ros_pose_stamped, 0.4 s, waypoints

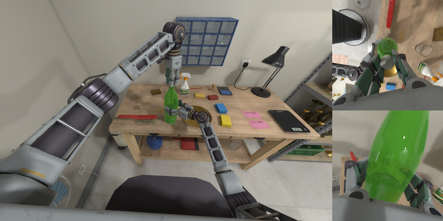R 674 -4 154, 59 80 -11, 81 -59 0, 90. L 676 -4 338, 0 0 -100, 86 50 0, 30. Camera 109 3 667, 71 3 -71, 5 -100 0
right_pose: {position: {x: 0.6740, y: -0.0039, z: 0.1542}, orientation: {x: -0.664, y: -0.336, z: -0.596, w: 0.301}}
right_gripper: {position: 0.0902}
left_pose: {position: {x: 0.6759, y: -0.0036, z: 0.3384}, orientation: {x: 0.499, y: 0.867, z: -0.001, w: 0.001}}
left_gripper: {position: 0.0303}

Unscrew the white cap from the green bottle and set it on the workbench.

right_pose: {position: {x: 0.6743, y: -0.0043, z: 0.1535}, orientation: {x: -0.665, y: -0.334, z: -0.595, w: 0.303}}
right_gripper: {position: 0.0847}
left_pose: {position: {x: 0.7002, y: 0.0531, z: 0.3631}, orientation: {x: 0.536, y: 0.844, z: 0.010, w: 0.017}}
left_gripper: {position: 0.0000}
